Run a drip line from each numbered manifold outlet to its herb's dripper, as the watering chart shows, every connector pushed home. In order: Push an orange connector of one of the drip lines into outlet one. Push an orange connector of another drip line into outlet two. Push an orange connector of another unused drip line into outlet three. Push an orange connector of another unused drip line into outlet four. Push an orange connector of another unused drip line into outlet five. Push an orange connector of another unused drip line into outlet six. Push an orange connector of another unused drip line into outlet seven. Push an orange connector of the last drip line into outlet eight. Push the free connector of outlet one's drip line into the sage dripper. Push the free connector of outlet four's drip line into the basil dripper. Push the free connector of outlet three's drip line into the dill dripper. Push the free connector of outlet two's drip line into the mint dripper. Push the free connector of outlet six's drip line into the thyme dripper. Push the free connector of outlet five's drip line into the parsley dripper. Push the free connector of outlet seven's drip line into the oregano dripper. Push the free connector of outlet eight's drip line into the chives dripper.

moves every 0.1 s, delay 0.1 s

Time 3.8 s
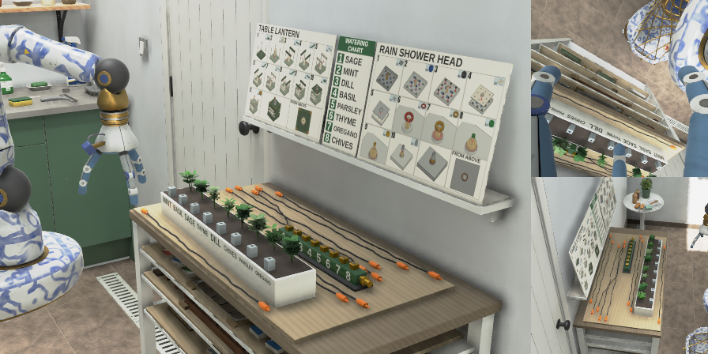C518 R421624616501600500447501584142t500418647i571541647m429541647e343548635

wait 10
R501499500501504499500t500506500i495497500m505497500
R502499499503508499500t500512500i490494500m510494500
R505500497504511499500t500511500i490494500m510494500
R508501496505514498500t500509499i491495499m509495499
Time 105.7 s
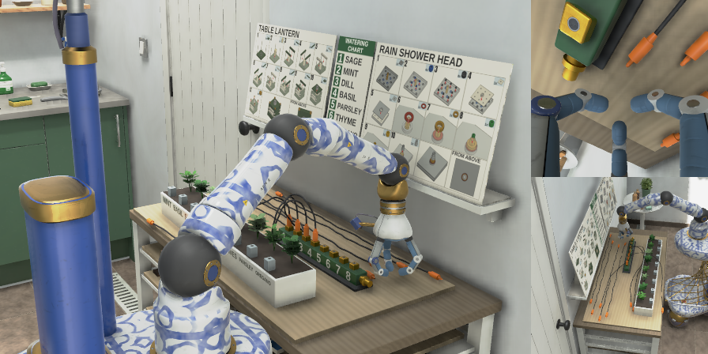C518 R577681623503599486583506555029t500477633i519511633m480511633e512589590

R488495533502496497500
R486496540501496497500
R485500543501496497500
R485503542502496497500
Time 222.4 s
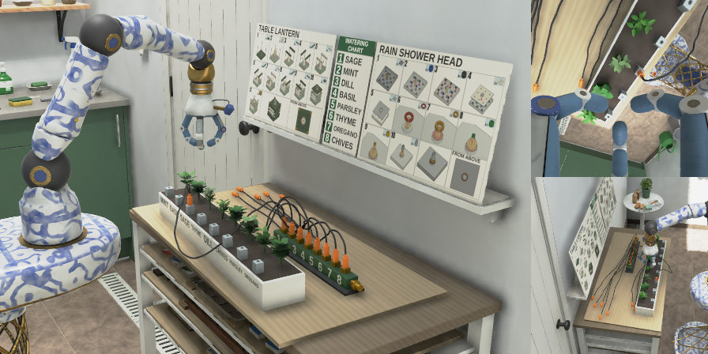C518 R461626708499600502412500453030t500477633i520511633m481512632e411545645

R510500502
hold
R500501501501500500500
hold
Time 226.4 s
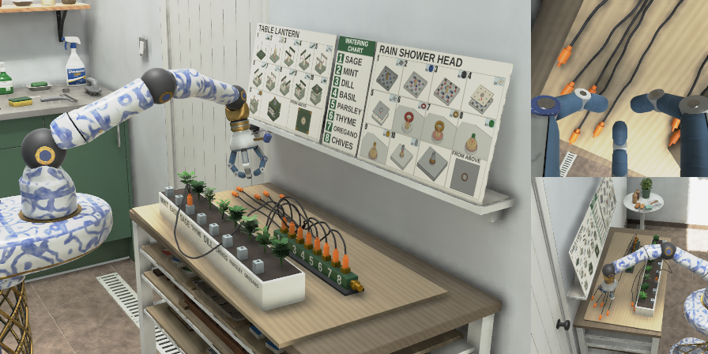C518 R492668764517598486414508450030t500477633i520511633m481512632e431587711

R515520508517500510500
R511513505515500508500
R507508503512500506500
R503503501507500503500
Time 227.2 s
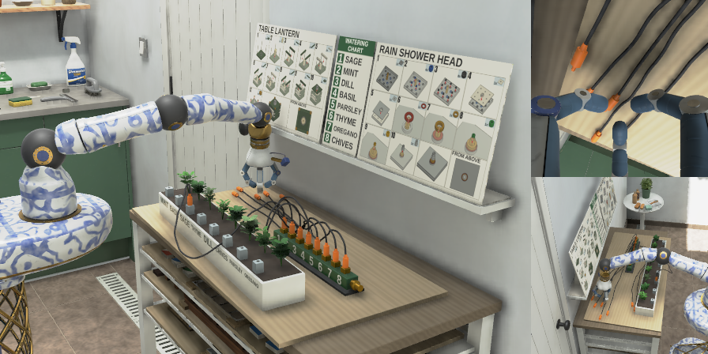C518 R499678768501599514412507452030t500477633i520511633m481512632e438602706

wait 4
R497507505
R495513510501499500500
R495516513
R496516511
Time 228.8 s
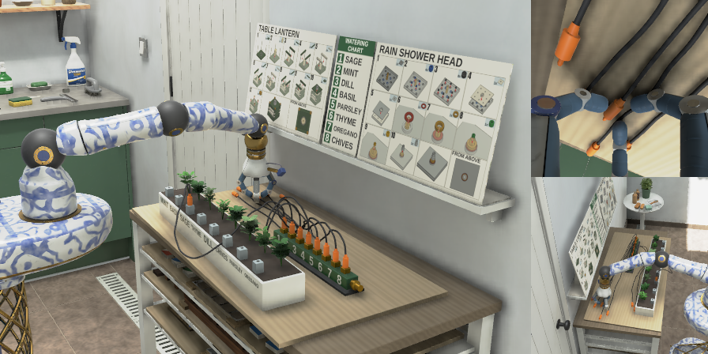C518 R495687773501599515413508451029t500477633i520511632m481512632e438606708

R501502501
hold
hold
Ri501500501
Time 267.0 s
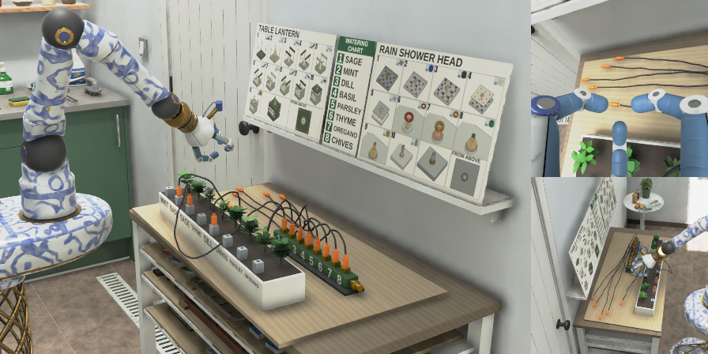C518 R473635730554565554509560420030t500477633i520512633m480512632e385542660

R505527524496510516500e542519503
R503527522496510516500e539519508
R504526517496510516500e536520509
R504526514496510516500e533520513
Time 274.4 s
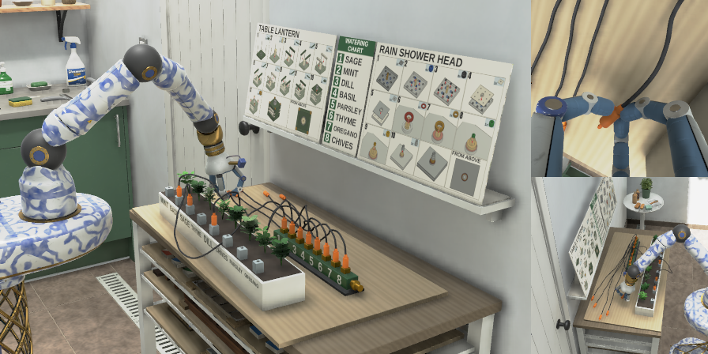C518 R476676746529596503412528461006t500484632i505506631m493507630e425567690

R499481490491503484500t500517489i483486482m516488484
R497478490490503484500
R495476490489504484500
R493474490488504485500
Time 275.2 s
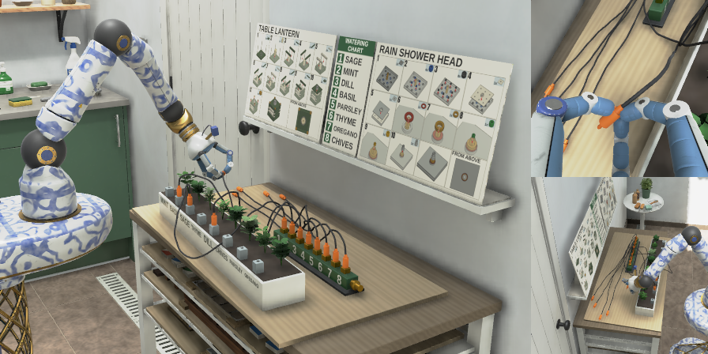C518 R472655737564572473425550456006t500485632i505506631m493507630e404552704

R478468493482503491500
R476467494482502492500
R474468496481501493500
R471471497481501494500
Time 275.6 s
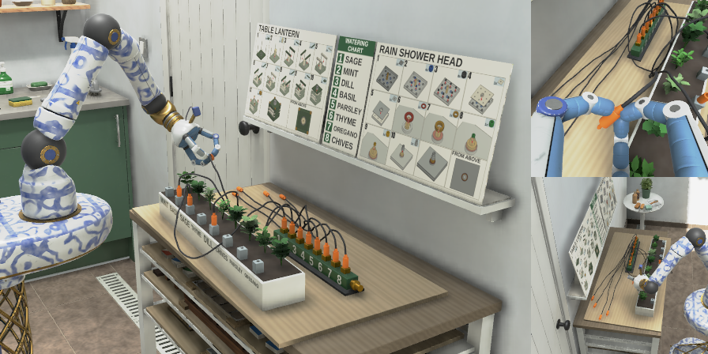C518 R462641734572555456431548446006t500485632i505506631m493507630e396549708

R470474498481500495500
R469477499480499497500
R468482500480499498500
R469487501480498498500
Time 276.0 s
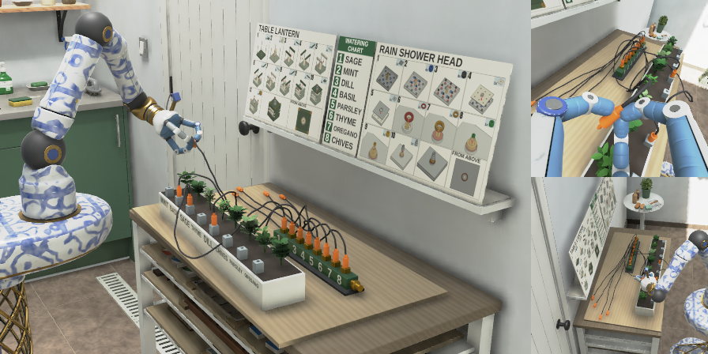C518 R450630733575537446435536434006t500485632i504506631m493507630e391548711

R471493501480497499500
R473499500480496500500
R476506500482495500500
R480512500482494501500
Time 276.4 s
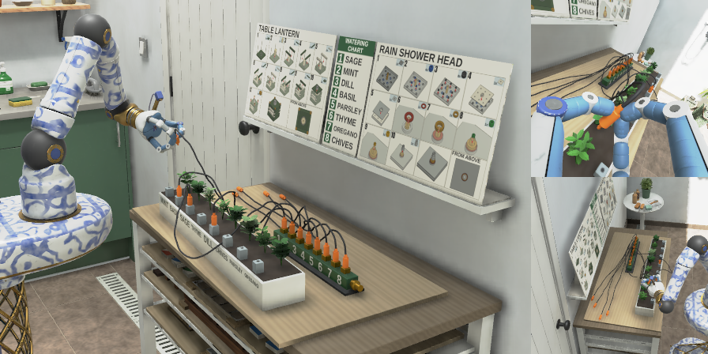C518 R438627734579520443439517422006t500485632i504506631m493507630e388550718

R485519499483494501500t500516490i484487484m515489486e499517526
R489526498483494502500t500512493i488489489m511491490e495520530
R494535497483493503500e495526534
R499540495484492503500e494530537
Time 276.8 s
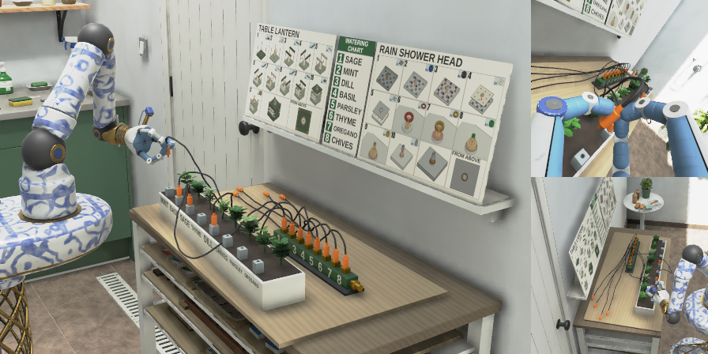C518 R432636733585508447447496415006t500484632i504506631m493507631e387557729

R503538495488493502500t500514492i487489488m512490489e497530531
R504531496492494502500t500515490i485488485m514489487
R503518497496497502500t500517489i483487483m516488485
R501506499t500516490i484487484m515489486
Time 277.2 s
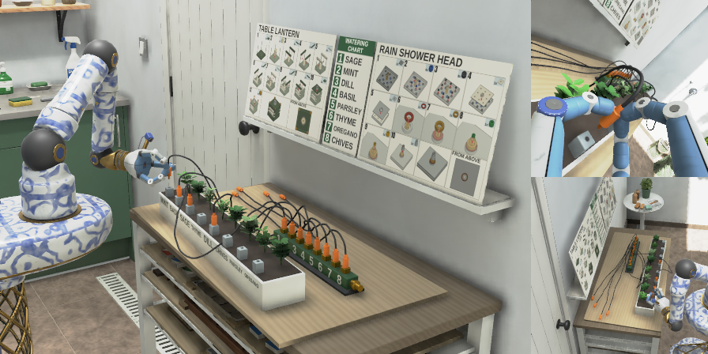C518 R433651732589501455456480413006t500485632i504506631m493507631e386570742

Rt500514491i486488486m513490488
Rt500513492i488489488m511491490
hold
hold
R498507501499499499500
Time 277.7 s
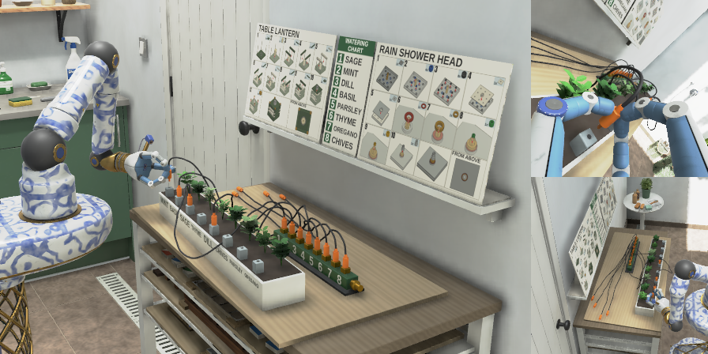C518 R433651732589502455456479412006t500485632i504506631m493507631e387571742

R497513502498499499500
R499512501498500499500
R501508498
R502505496
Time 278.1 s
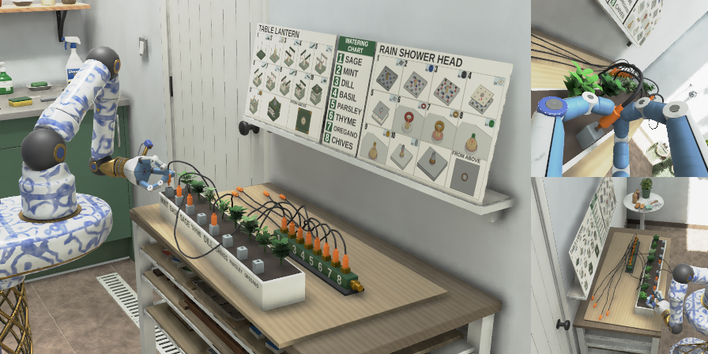C518 R433655732589500455456478413006t500485632i504506631m493507631e387575746

R502504497
R501506498t500514491i487489487m512490489
R500507500t500515490i485487485m514489487
R499506500t500517489i483486483m516488485
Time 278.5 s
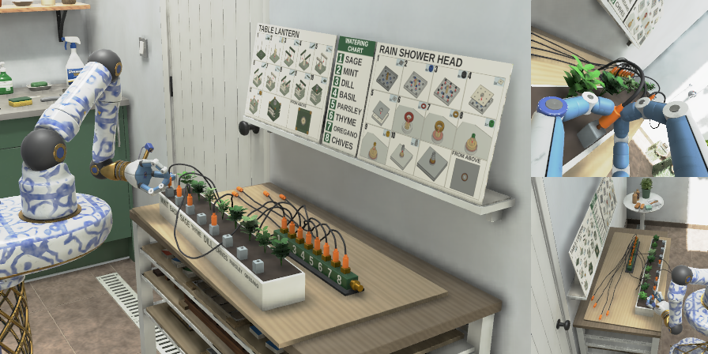C518 R433657731589500455456478413006t500485632i504506631m493507631e388577747

Rt500518488i482486482m517488484
Ri482486481
Rm517488483
hold
R501506500
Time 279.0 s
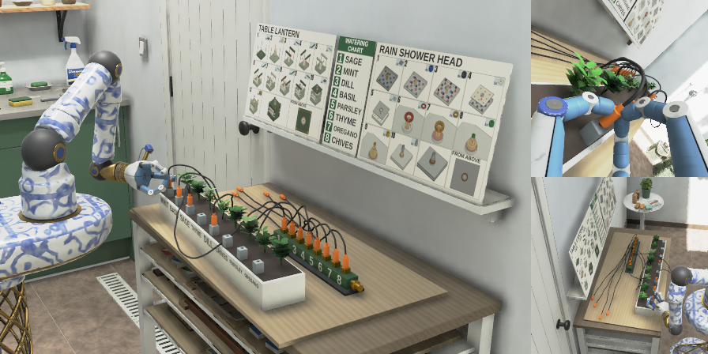C518 R433658732589500455456479413006t500485633i505506632m493507631e388578747

R501509500
R500510499
R500509499
hold
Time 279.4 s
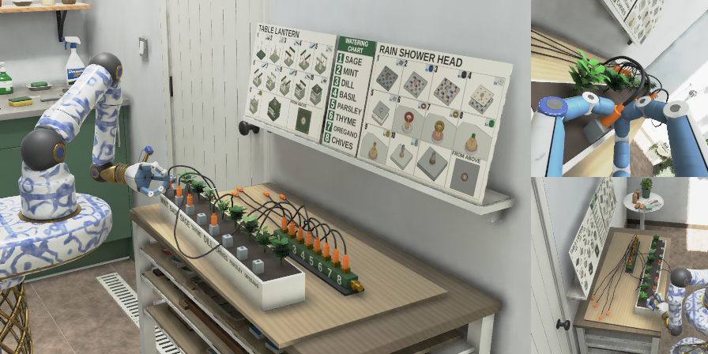C518 R433659732589499455456479413006t500485633i506507632m494507631e388580748

hold
hold
R501504498
R501500498
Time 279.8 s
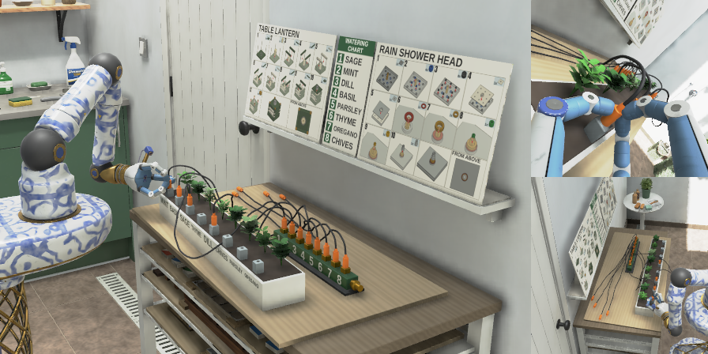C518 R433659732589500455456479413006t500485633i506507632m495507631e388580748

R501498498
R501497498
hold
hold
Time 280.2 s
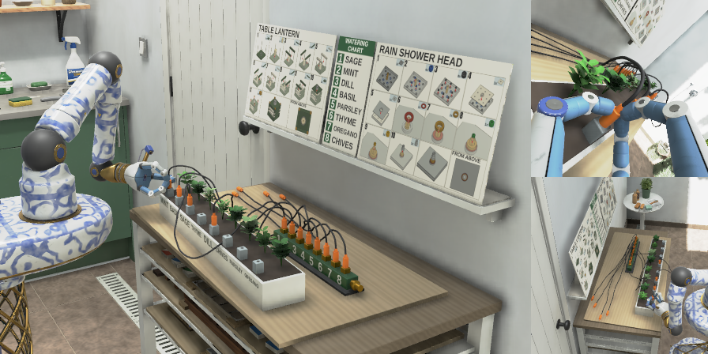C518 R433659732589500455456478413005t500485633i504506631m493506631e388579747

hold
Rt500516489i484488484m515489485
R500499499t500507494i496494492m505495493
Rt500496500i510502500m492502500
Rt500493501i515506501m487505502
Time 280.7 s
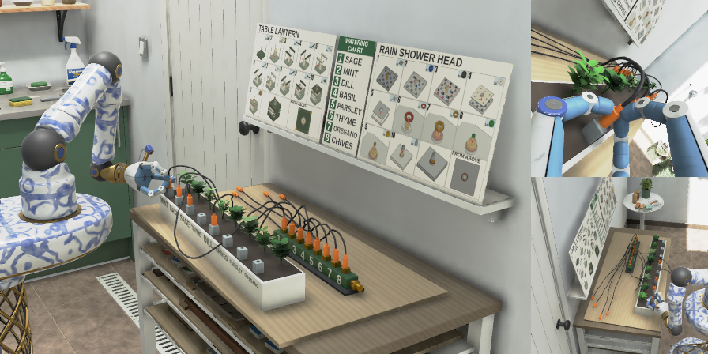C518 R433659732589500455456478413007t500484632i505506631m493507630e388579748

Rt500493501i517506502m487505503
Rt500495500
R500498500t500499500i504501501m497501501
R498495501i500500501
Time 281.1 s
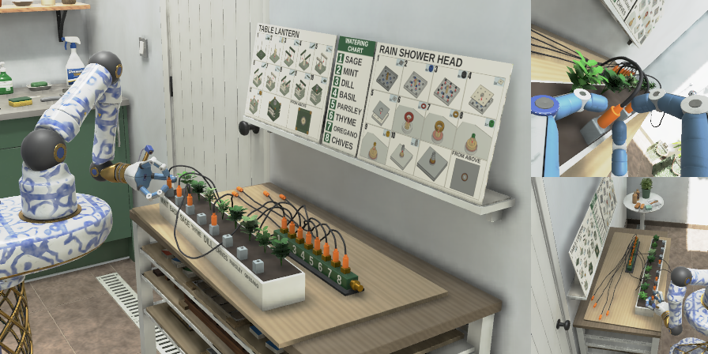C518 R433658731589500455456478413032t500476633i521512632m480511633e388579747

R493493503t500501500e490494500
R489490506m501500500e481490501
R489482508503501502500i499500500
R493474509507503505500
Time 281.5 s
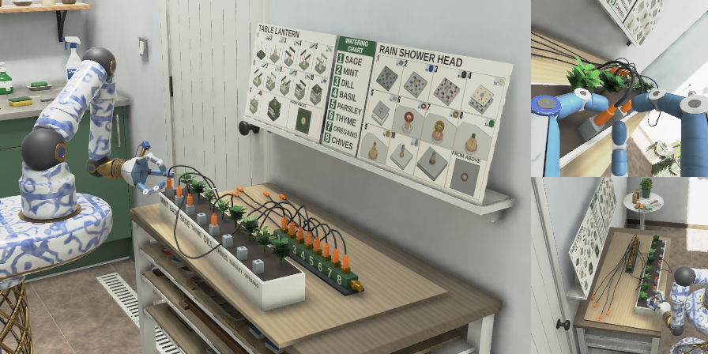C518 R430655733589501455456478413030t500477633i521512633m480511633e383576747

R501472513510505509500
R509474519512505511500
R518481523513506511500
R525490526514506511500
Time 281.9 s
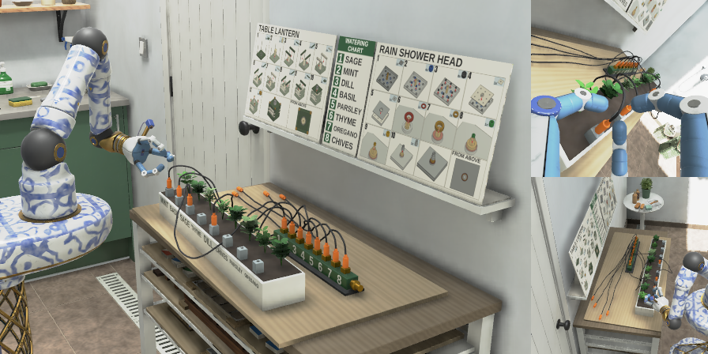C518 R431644740585520451453486413030t500477633i520512633m480511633e381561735

R531499528514506511500
R534505528514505511500
R537511527513505511500
R538515527514505511500
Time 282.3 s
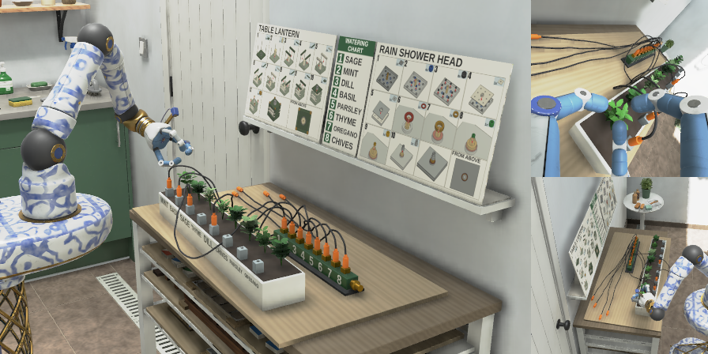C518 R444645751575543449446494416030t500477633i520512633m480511633e387557729

R538519526514505512500
R537521524514504512500
R535523522514504511500
R532524521515505511500
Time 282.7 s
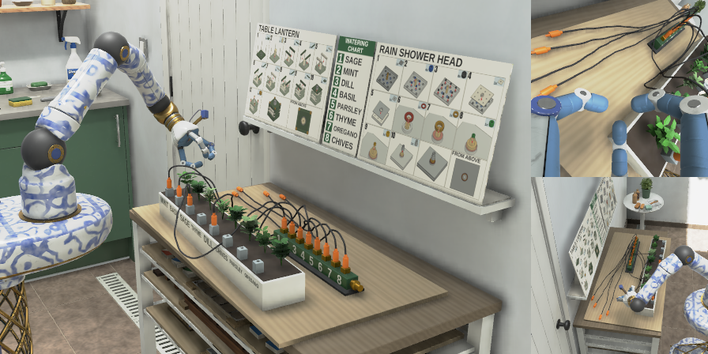C518 R459653762562564454440500420030t500477633i520512633m480511633e397563729

R529524519515505511500
R527524516514505511500
R524524514514505511500e530522491
R521523513515505512500
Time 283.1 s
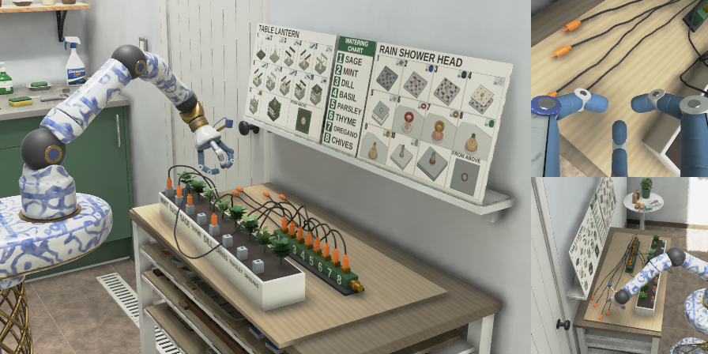C518 R471663770547581464433506426030t500477633i520512633m481511633e408572729

R517522509515506512500
R514521508514506512500
R512520507514506512500
R510518505514505511500
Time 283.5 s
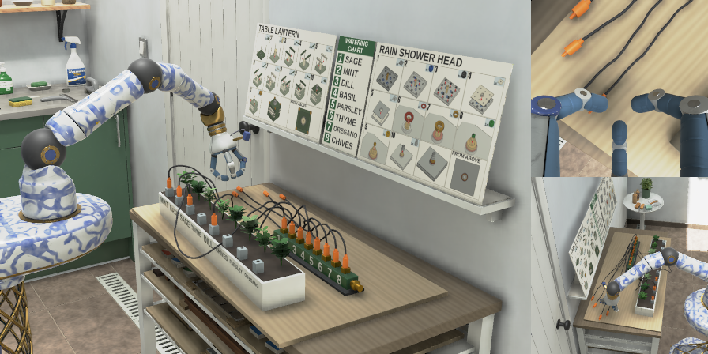C518 R478672775529593478426508434030t500477633i520512633m481511633e419581725

R507516503514506511500
R505515502514506512500
R504513502514506512500
R503511501514505511500
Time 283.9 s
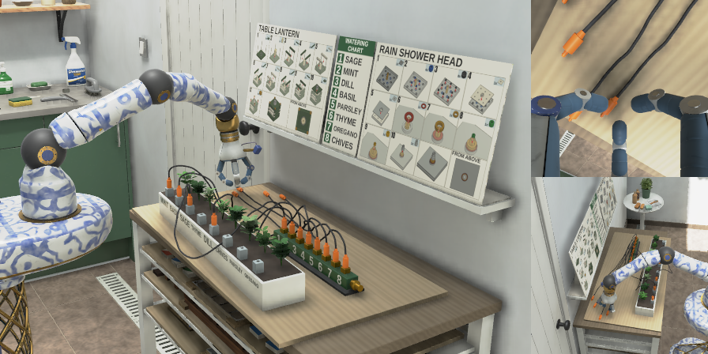C518 R481678777512599496419507442030t500477633i520512633m481511633e427587718

R501508500512505510500
R500506500510504508500e514511480
Re510509486
R500501499
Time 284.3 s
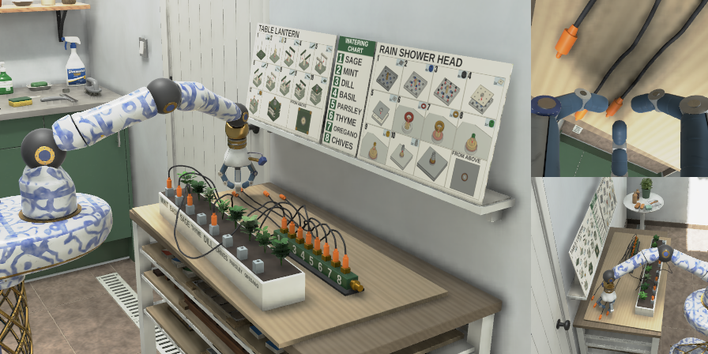C518 R481681777500599511415506448030t500477633i520512633m481511633e433592710

hold
hold
R493508505499501503500
R487515510498501505500
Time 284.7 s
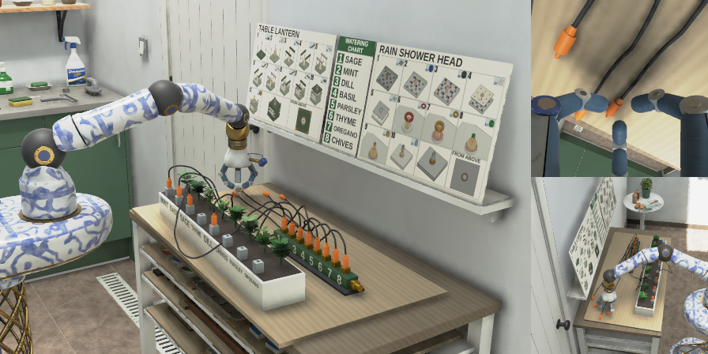C518 R481682777499599511415505448030t500477633i520512633m481511633e434593709

R490516509498500504500
R496512503
R500508500
R500505499
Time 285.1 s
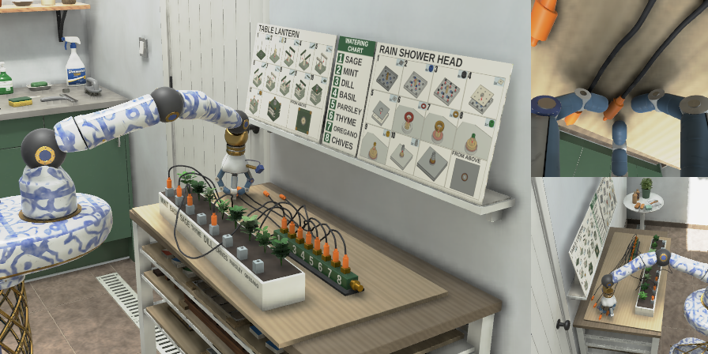C518 R477688780495599509414500448030t500477633i520512633m481511633e435598713

R500503500
hold
hold
Rt500503500i498499501m503498500
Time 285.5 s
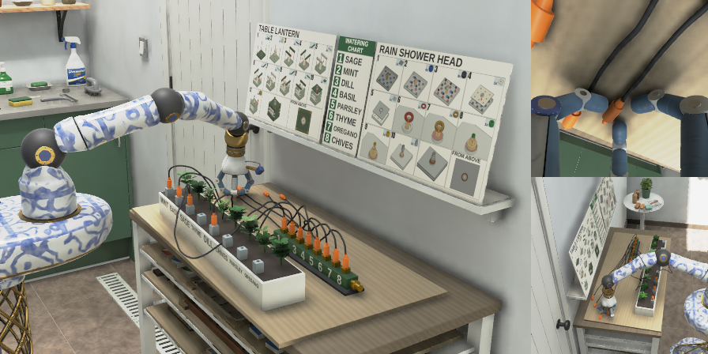C518 R477688780495599509414500448029t500477633i519512632m481511633e435599713

R500501500t500505500i497498501m505497500
hold
Rt500504499i496497500m505497499
Rt500504499i496497500m505497499
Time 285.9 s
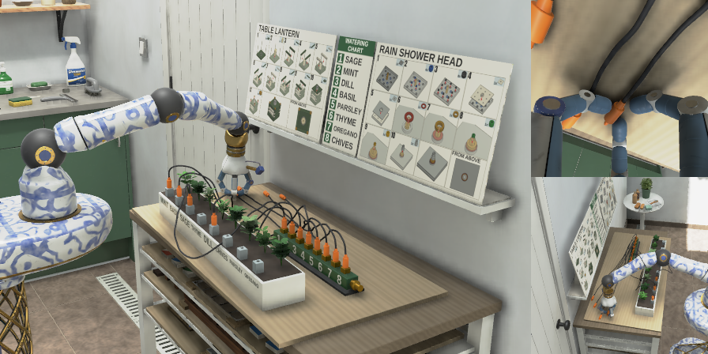C518 R477688780495599509414500448022t500481633i518511632m485509633e435599713

Rt500499500m501500500
Ri496497501
hold
Ri496498501
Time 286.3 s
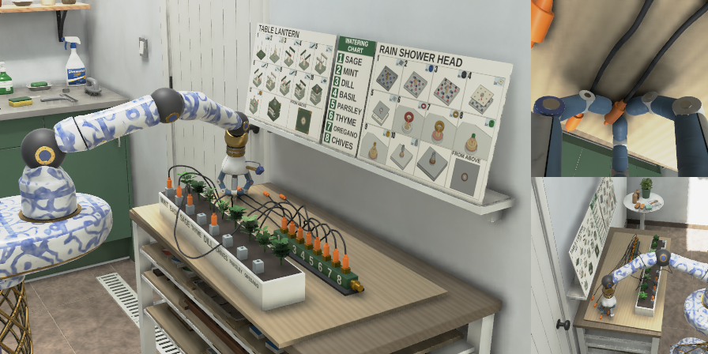C518 R477688780495599509414500448018t500481633i514508633m486509633e435599713

Ri496497500
Ri495497500
Rt500504498i497498497m504497497
Rt500511494i489494491m512492491
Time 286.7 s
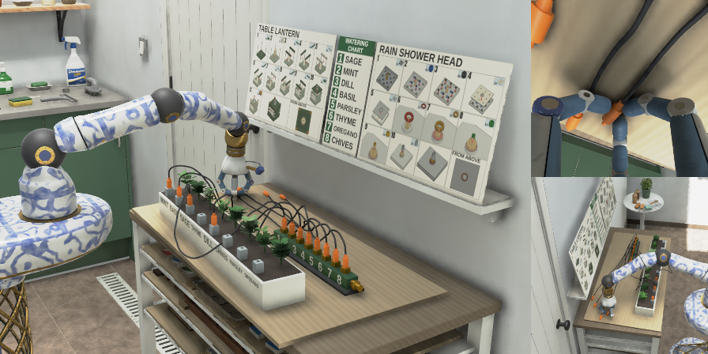C518 R477688780495599509414500448016t500481633i510506633m486509633e435599713

Rt500516490i483490484m519489485
R500499500t500513492i486491488m514491489
Rt500512494i489491491m510492492
hold
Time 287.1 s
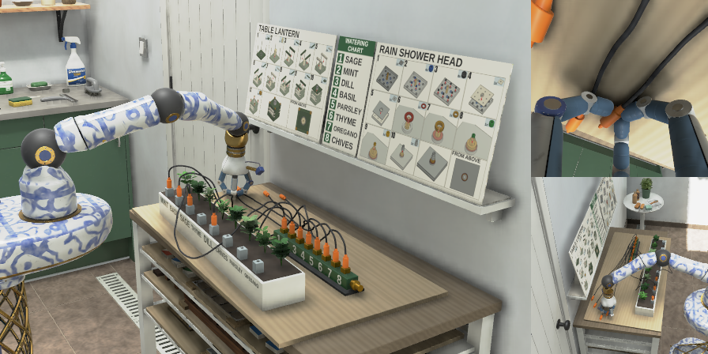C518 R477689780495599509414500448007t500484631i506507630m493507629e435599713

R500500500
R499501500t500512493i488490490m510491491
hold
R500501500
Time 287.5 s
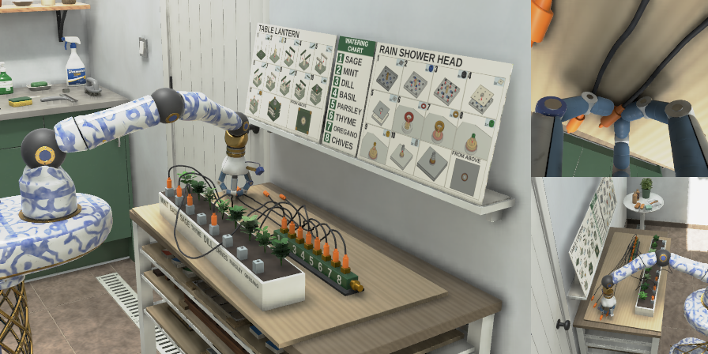C518 R477689780495599509414500448007t500484632i506507631m493507630e435599713

hold
R500502500
hold
R500501500t500513492i487489488m512490489
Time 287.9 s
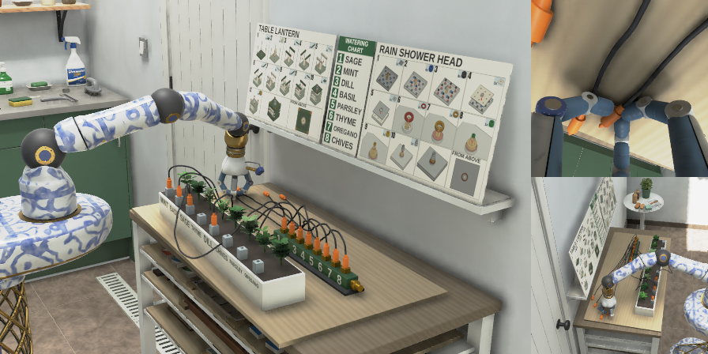C518 R477689780495599509414500448007t500484632i506507631m493507630e435599713

R500497500t500515491i485488486m513489487
R500492499t500516490i484487484m515488485
R500485498i484488485m514488486
R501481498t500512493i488490489m511491490
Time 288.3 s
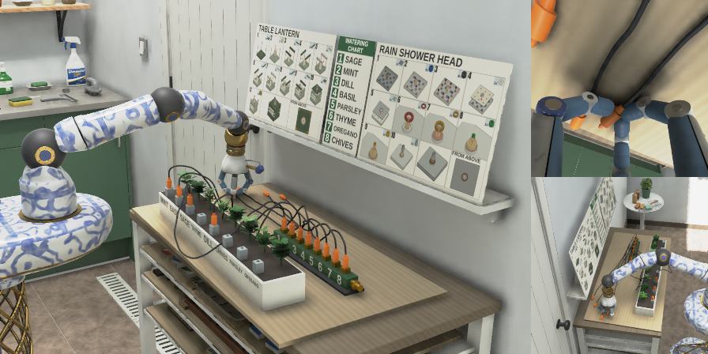C518 R477687780495599509414500448007t500485632i506507631m494507630e435598712

R501487499
hold
R500499500
hold
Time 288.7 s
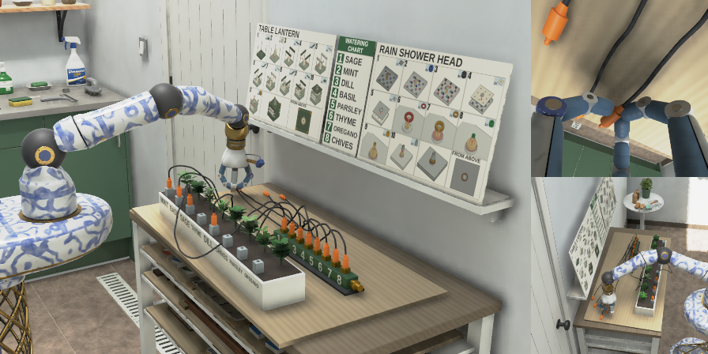C518 R478683780495599509414500448007t500484632i506507631m494507630e434595712

hold
hold
hold
hold
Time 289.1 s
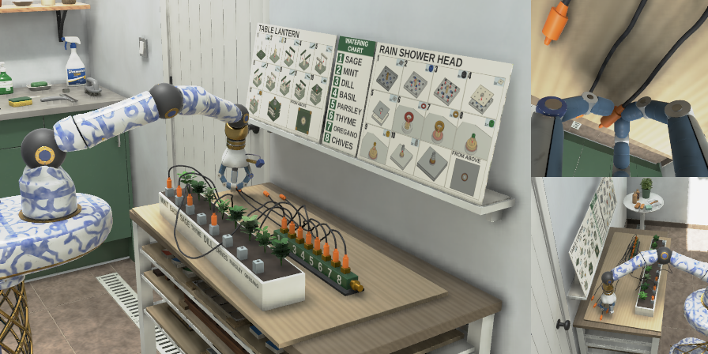C518 R477682780495599509414500448007t500484632i506507631m494507630e434595712

R500494498499497496500
R500487496498494491500
R500482495497491488500
R501480494497490487500
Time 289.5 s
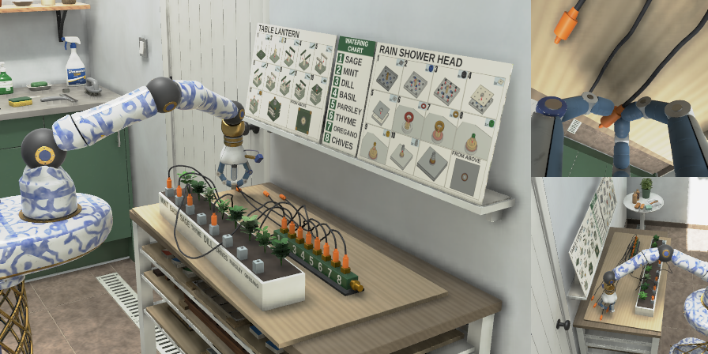C518 R478679778503600507418506443007t500484632i506507631m494507630e433591711

R501479493496490487500
R501478491496490486500
R501478491496489486500
R501478489496489486500
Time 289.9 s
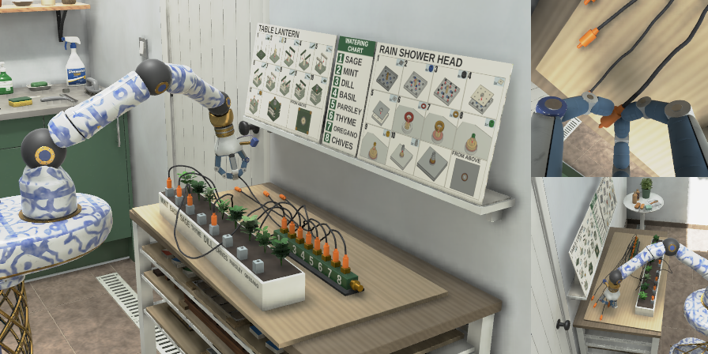C518 R479670775522597504430519431007t500484632i506507631m494507630e428579709

R502477488496489485500
R503476487496488485500
R503476486496488485500
R503477484496489485500
